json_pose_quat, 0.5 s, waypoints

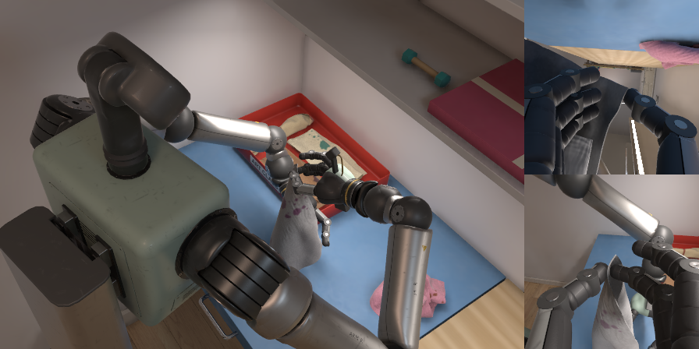R 444 -34 381, 2 95 -32, 100 -1 3, 0, tips 0 -11 146, 23 30 147, 0 5 143, -23 30 147. L 498 -70 103, -32 -87 -38, 94 -34 -1, 22, tips 0 21 146, 23 -21 146, 0 -18 145, -23 -20 146. Base. Camera -284 -606 1349, 50 47 -73, 69 -73 1
{"right": {"position": [0.444, -0.034, 0.381], "rotation": [0.402, -0.572, -0.577, -0.423], "gripper": 0.000, "thumb": [0.000, -0.011, 0.146], "index": [0.023, 0.030, 0.147], "middle": [0.000, 0.005, 0.143], "ring": [-0.023, 0.030, 0.147]}, "left": {"position": [0.498, -0.070, 0.103], "rotation": [0.318, 0.678, 0.478, -0.459], "gripper": 0.022, "thumb": [0.000, 0.021, 0.146], "index": [0.023, -0.021, 0.146], "middle": [0.000, -0.018, 0.145], "ring": [-0.023, -0.020, 0.146]}, "base": [0.000, 0.000, 0.000]}

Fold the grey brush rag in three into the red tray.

{"right": {"position": [0.445, -0.033, 0.381], "rotation": [0.398, -0.573, -0.577, -0.426], "thumb": [0.000, -0.007, 0.144], "middle": [0.000, -0.001, 0.140], "ring": [-0.023, 0.030, 0.148]}, "left": {"rotation": [0.318, 0.681, 0.478, -0.455], "gripper": 0.000, "thumb": [0.000, 0.008, 0.144], "index": [0.023, -0.020, 0.146], "middle": [0.000, -0.003, 0.139], "ring": [-0.023, -0.019, 0.146]}}
